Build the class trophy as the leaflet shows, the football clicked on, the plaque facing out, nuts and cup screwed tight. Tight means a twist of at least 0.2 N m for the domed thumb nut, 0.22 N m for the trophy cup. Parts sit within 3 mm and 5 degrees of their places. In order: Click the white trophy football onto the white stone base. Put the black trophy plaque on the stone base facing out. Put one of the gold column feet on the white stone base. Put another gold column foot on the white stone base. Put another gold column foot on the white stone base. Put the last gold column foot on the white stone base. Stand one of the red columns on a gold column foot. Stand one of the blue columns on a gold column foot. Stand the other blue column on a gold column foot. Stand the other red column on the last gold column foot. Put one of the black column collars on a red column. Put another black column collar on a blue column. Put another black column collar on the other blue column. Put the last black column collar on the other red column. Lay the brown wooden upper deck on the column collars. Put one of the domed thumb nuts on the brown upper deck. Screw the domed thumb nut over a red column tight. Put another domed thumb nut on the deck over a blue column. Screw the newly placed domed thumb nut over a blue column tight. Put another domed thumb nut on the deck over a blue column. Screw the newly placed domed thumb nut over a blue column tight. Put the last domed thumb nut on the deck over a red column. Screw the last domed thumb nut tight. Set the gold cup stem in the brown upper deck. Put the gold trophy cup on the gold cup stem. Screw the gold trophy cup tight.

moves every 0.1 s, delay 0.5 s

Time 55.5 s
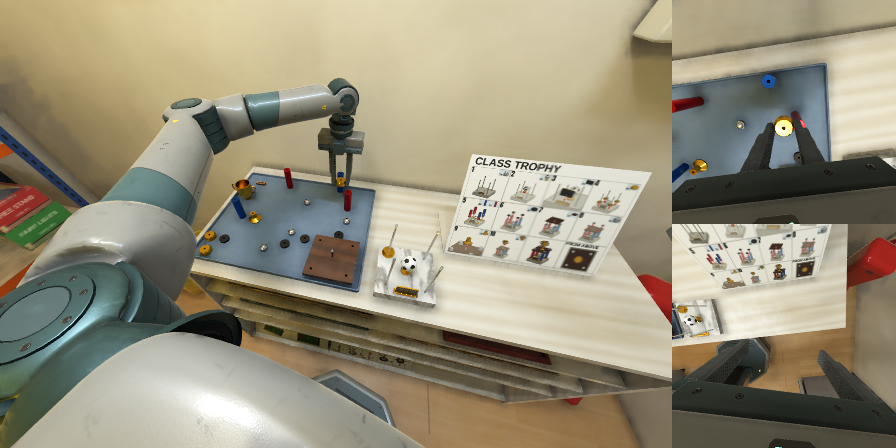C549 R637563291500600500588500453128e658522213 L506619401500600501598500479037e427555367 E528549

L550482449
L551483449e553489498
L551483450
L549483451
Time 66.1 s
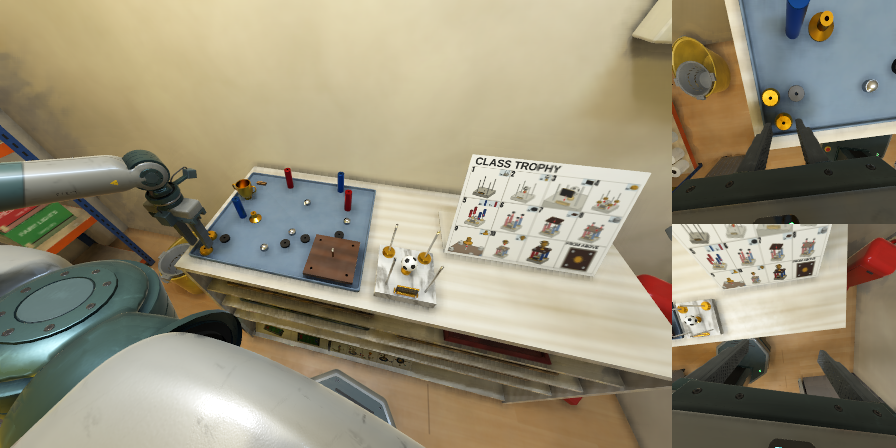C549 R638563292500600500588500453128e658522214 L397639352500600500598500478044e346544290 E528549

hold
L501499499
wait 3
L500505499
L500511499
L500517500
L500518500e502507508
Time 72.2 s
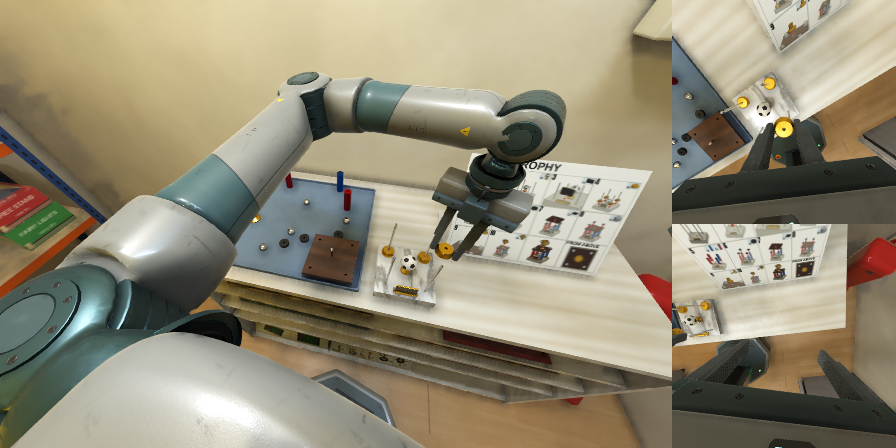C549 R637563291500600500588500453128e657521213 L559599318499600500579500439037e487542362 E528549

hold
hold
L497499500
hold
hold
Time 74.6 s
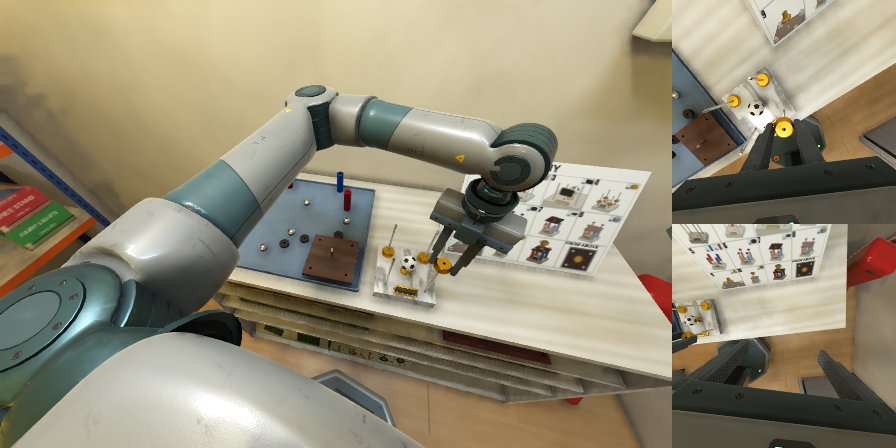C549 R637563291500600500588500453128e657521213 L559608314500600500579500439037e489548361 E528549

hold
L498505500
L498513500
L498527500
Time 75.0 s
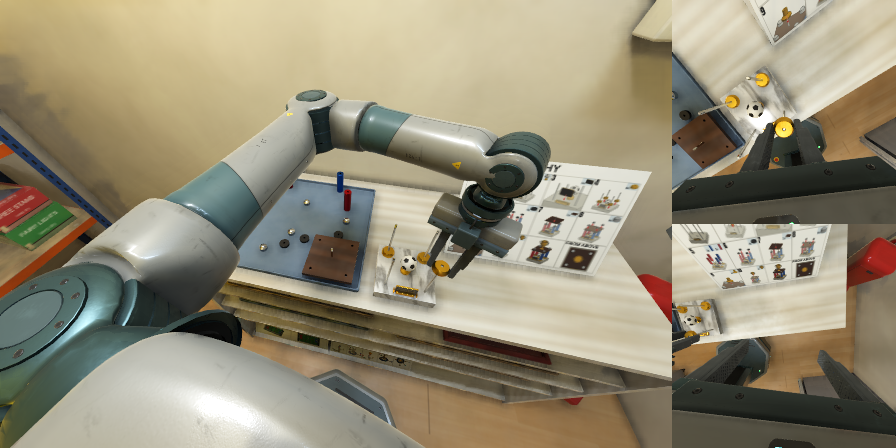C549 R637563291500600500588500453128e657521213 L559610314500600500579500439037e489550361 E528549

L499539500
L499550500
L499555500
L499551499
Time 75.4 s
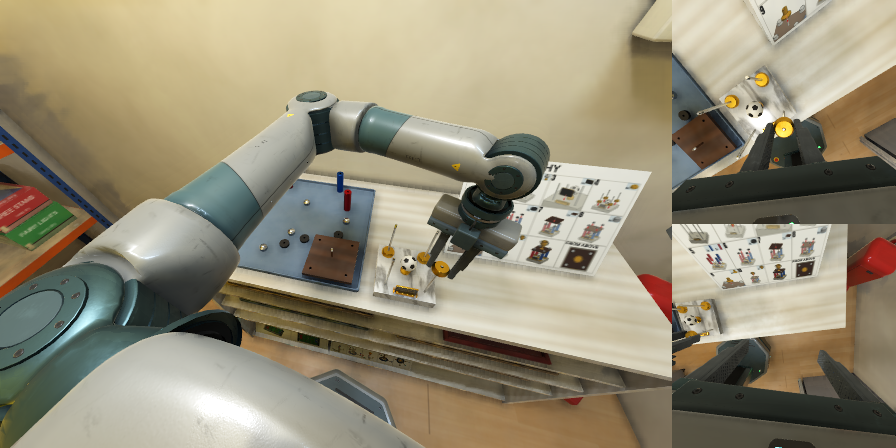C549 R637563291500600500588500453128e657521213 L559611314500600500579500439037e489550361 E528549

L499543499501501499500
L499531499
L499520500
L499510500
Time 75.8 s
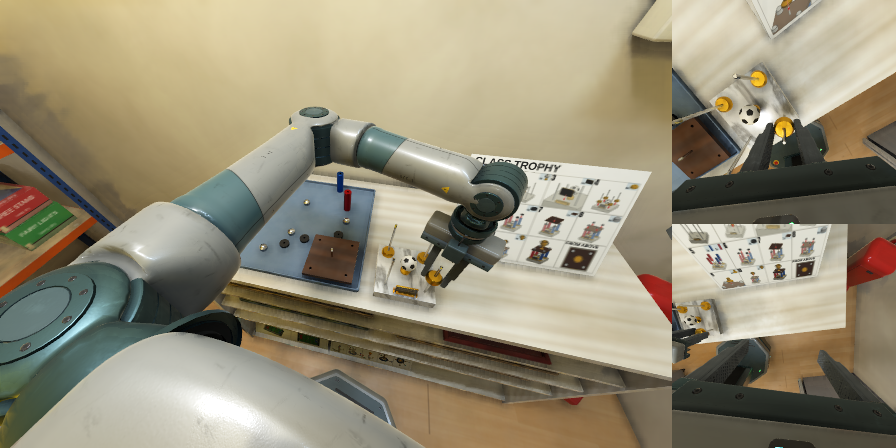C549 R637563291500600500588500453128e657521213 L559624314499600500579500439037e488557361 E528549

L499504500
hold
hold
hold
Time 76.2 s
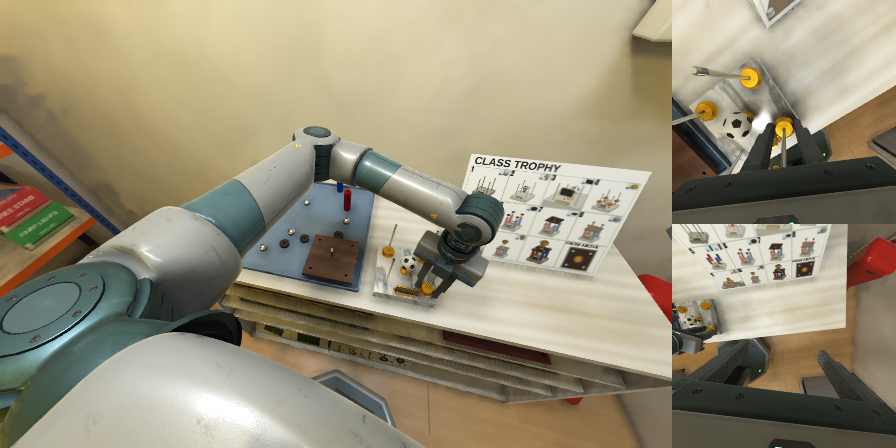C549 R637563291500600500588500453128e657521213 L559638314500600500579500438037e488567360 E528549

L498499499500500500514
L498499499500500500511
hold
hold
hold
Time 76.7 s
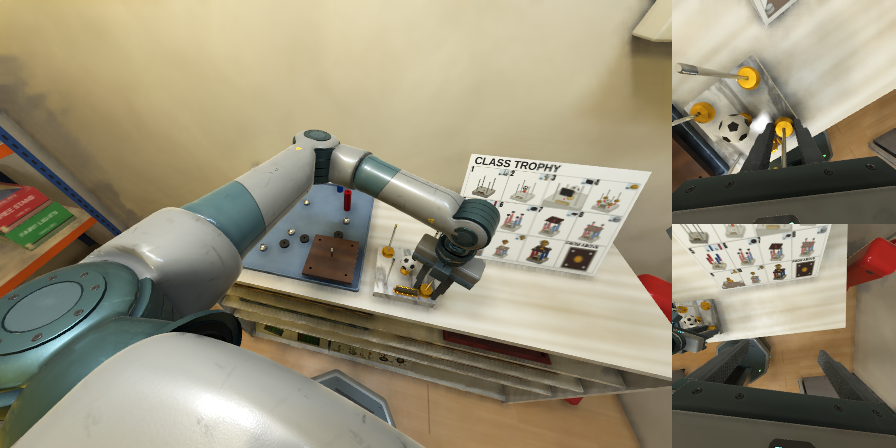C549 R637563291500600500588500453128e657521213 L559640314500600500579500438037e488568360 E528549

hold
L499493500
L499484500
L499468500
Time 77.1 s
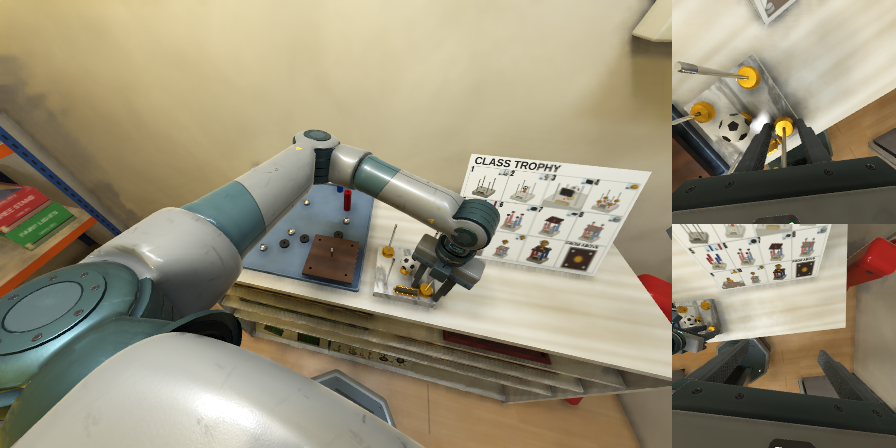C549 R637563291500600500588500453128e657521213 L559640314500600500579500438048e488568360 E528549

L499453499
L499440499
L498432499
L496429500500499500500
L491431502500497500500
L476443507500492500500
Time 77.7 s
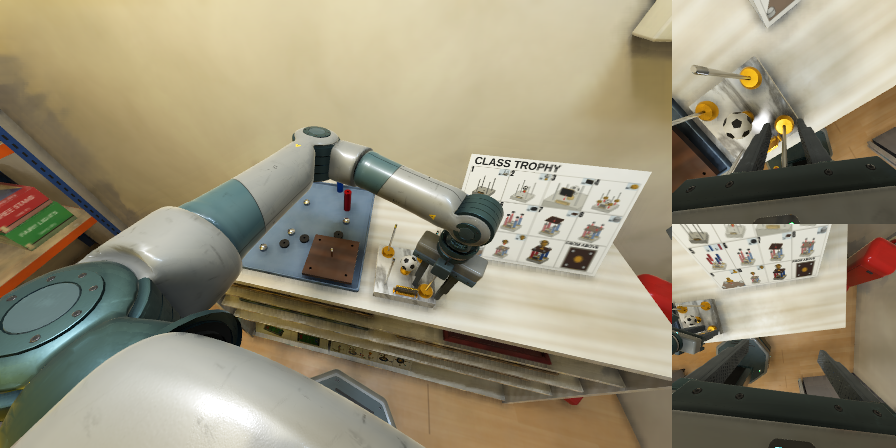C549 R637563291500600500588500453128e657521213 L559636314500600500579500438048e488566360 E528549

L460459511500486500500
L444479516500481500500
L435495519499478500500e436496516
L430504521499477501500
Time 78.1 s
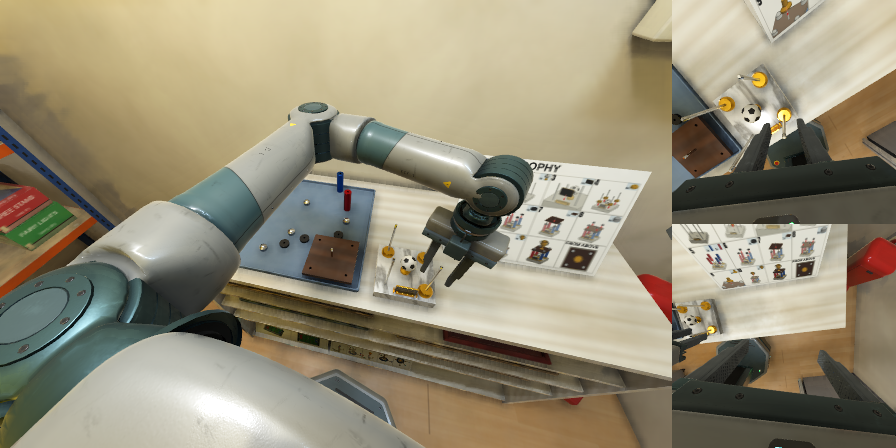C549 R637563291500600500588500453128e657521213 L559616314500600500579500438048e488553361 E528549

L428508521499476501504
L428510521500475501500
L428511521500475501500
L428513521500476501500
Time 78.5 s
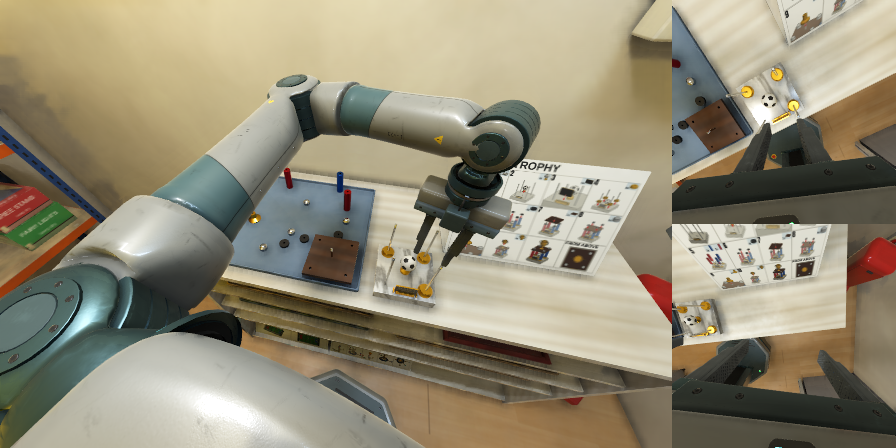C549 R637563291500600500588500453128e657521213 L548601317501600501586500449048e479544365 E528549

L429514521500476501500e416509492
L429515521500476501500
L429515521500476500500
L429515520500476500500
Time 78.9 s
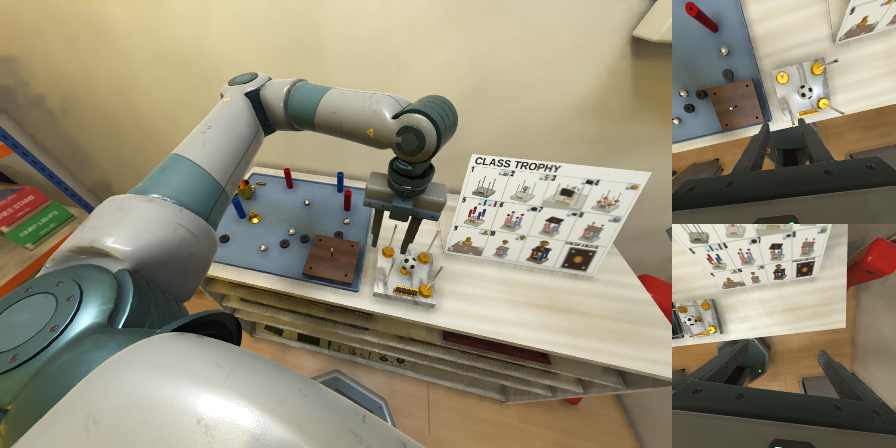C549 R637563291500600500588500453128e658522213 L524603325501600500597499476052e448546369 E528549

L429516520500476500500
L430516520500476501500e416507461
L430516521500475501500e420504454
L430516520500476501500
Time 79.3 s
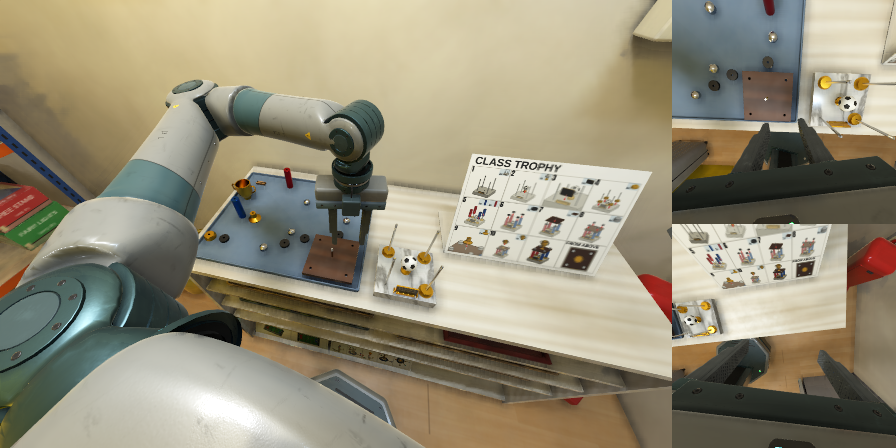C549 R637563291500600500588500453128e658521213 L504607331500600500600500500052e428547367 E528549

L430516520500476501500
L430515520500476500500
L430515521500476500500
L429515521501476501500
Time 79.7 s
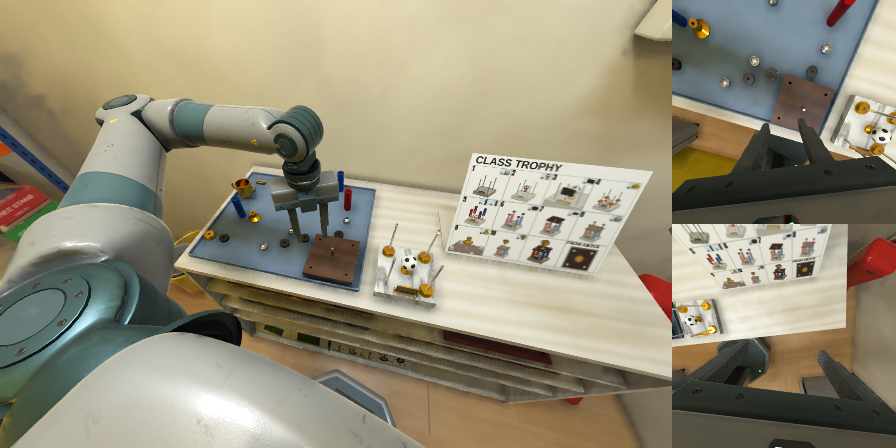C549 R637562291500600500588500453128e658521213 L482612338501600500596499527052e399551357 E528549

L430516521501476501500
L430515521501475501500
L430515520500475500500
L430515520500476500500
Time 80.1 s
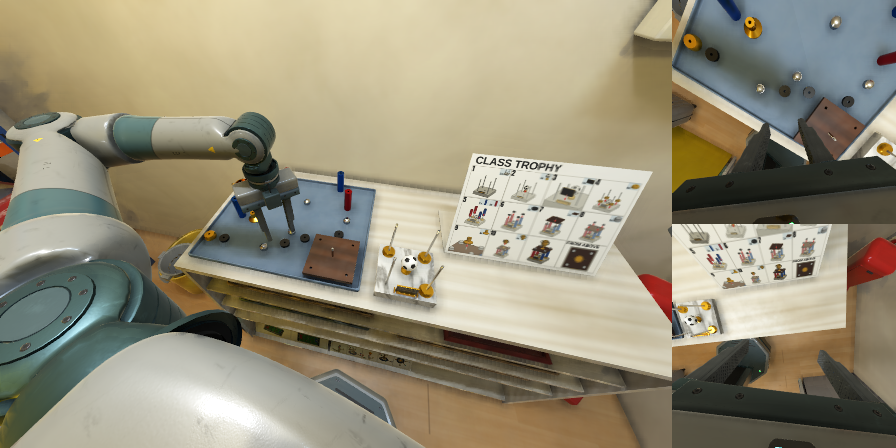C549 R637562291500600500588500453128e658521213 L460617345501600500586500551052e375552340 E528549

L430515520500476501500
L431515520501477501500
L434515520501477501500
L441517517501480501500e490497476
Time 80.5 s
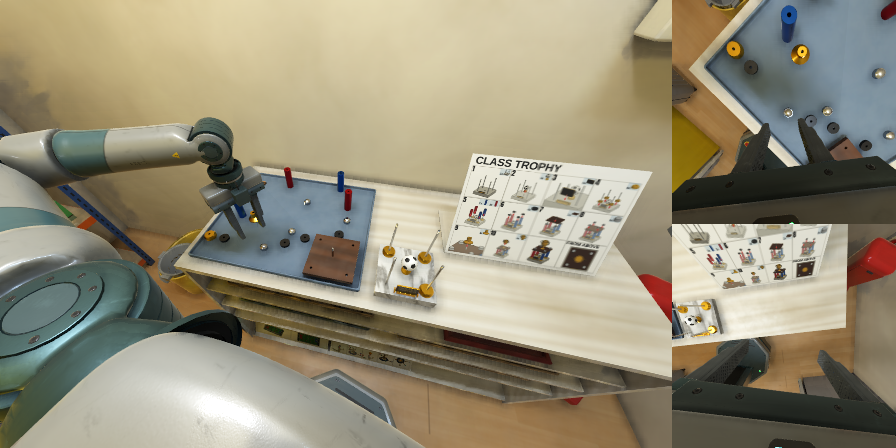C549 R637562292500600500588500453128e658521213 L438622352501600500569500572052e359551320 E528549

L450518515501483501500
L464521510501487500500
L476522507501491500500
L487520503
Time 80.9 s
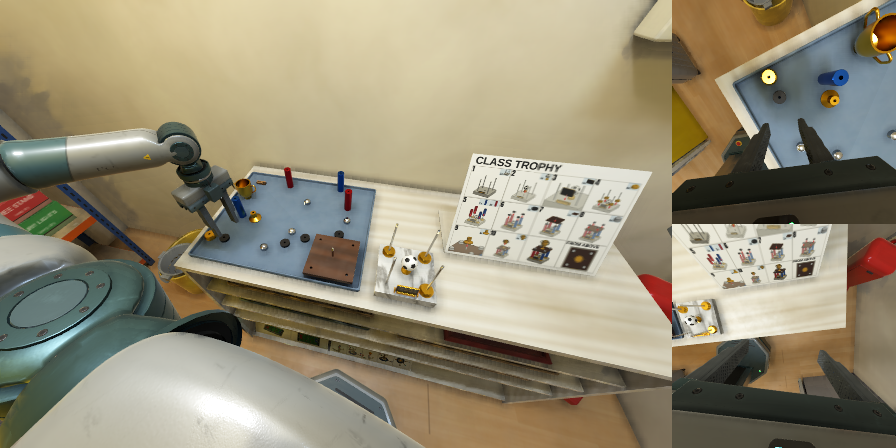C549 R637562292500600500588500453128e658521214 L416628359501600499547500588052e351548305 E528549

L494515501
L498508500
hold
hold
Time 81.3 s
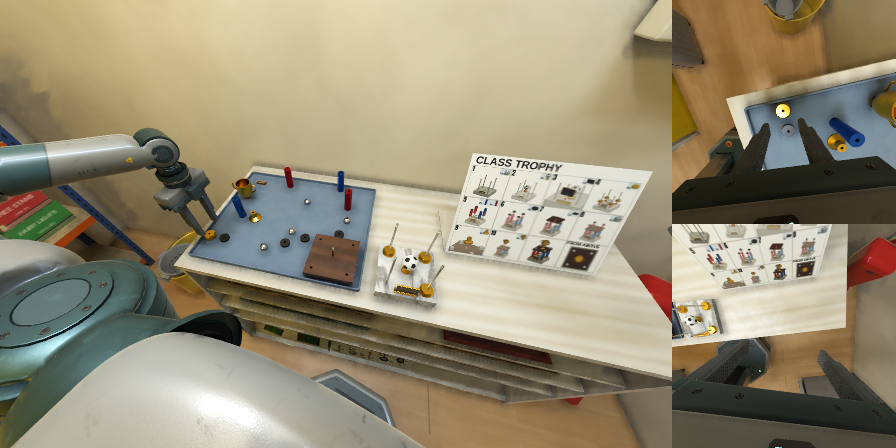C549 R638562292500600500588500453128e658521214 L399634365501600500528500596052e348547299 E528549

hold
hold
hold
hold
